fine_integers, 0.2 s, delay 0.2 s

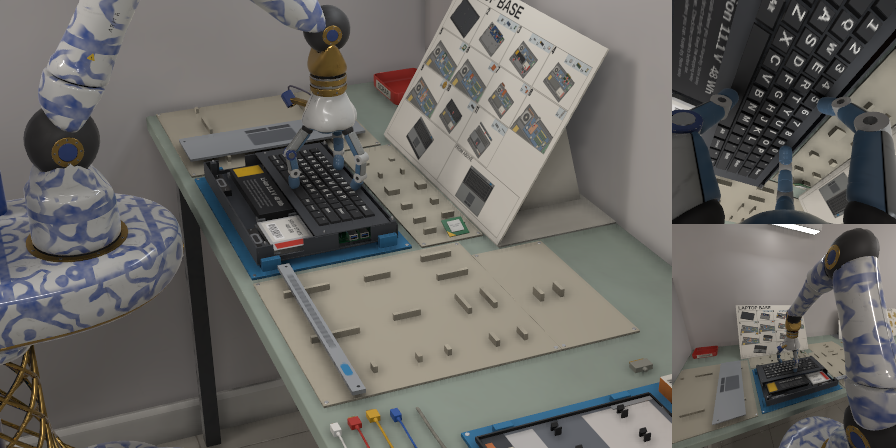R 483 -20 43, 0 0 -100, 100 -1 0, 92, tips 0 -64 146, 41 27 146, -41 27 146. Base. Camera -65 -1623 832, 29 84 -46, 94 -34 -3
48321,-2013,4318,-22242,-22117,30,9221,0,-6394,14605,4113,2699,14635,-4127,2673,14625,0,0,0

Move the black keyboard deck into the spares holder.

48213,-2619,5999,-22222,-22117,49,7717,0,-4970,14642,3712,1611,14533,-3728,1683,14526,9,-26,-5
